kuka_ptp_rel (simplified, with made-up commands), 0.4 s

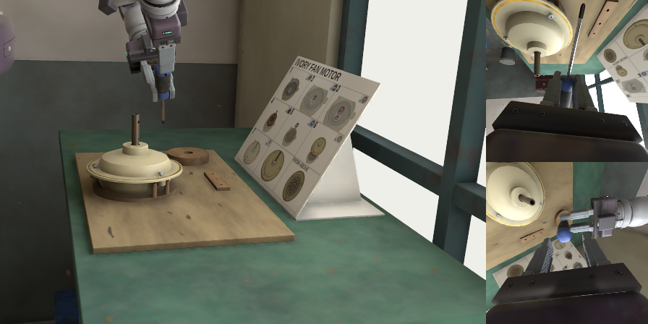R joints -7 5 46 100 78 41 -66, 413 -3 1098, 16 66 -73, -14 75 65, 55. L joints 7 5 84 60 68 52 -155, 429 69 1013, 13 -72 -68, 98 1 19, 24. Torso joints 832. Base. Camera 199 -1208 1238, 29 92 -27, 96 -29 6

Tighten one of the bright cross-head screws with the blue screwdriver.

R: PTP_REL {A1 -1.93, A2 4.15, A3 1.49, A4 -2.34, A5 5.41, A6 -1.39, A7 -4.81}
L: PTP_REL {A1 0.00, A2 1.06, A3 0.24, A4 -0.80, A5 0.35, A6 -0.18, A7 -0.57}
L: GRIP(0.0)
SET_torso({t1 5.3})
